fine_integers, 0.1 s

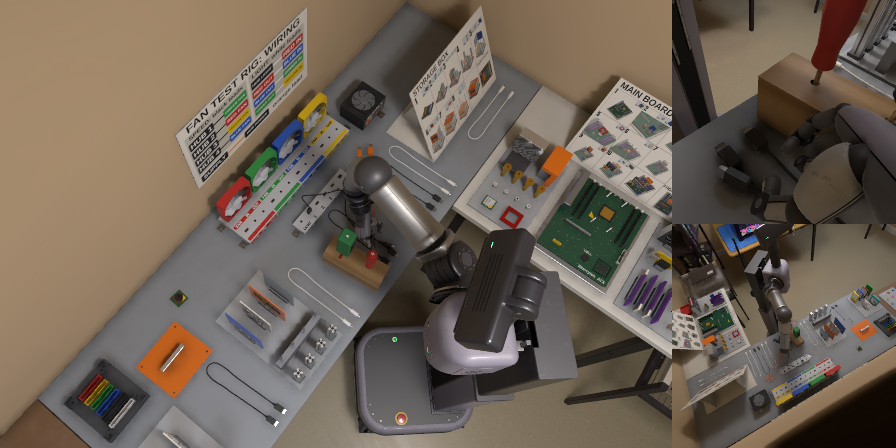R 187 -356 856, -59 11 -80, 37 92 -15, 13, tips 15 22 90, 15 57 92, 5 37 62, -8 34 55. Base. Camera 418 209 2443, -6 -36 -93, -100 5 5
18735,-35647,85603,-5338,-24372,326,1257,1462,2177,9011,1472,5734,9160,494,3656,6242,-829,3420,5498,0,0,0

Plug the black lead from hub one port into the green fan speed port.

17475,-35405,83841,-5421,-24260,289,1240,1470,2213,9072,1473,5739,9156,483,3664,6306,-829,3448,5484,1,-16,-1
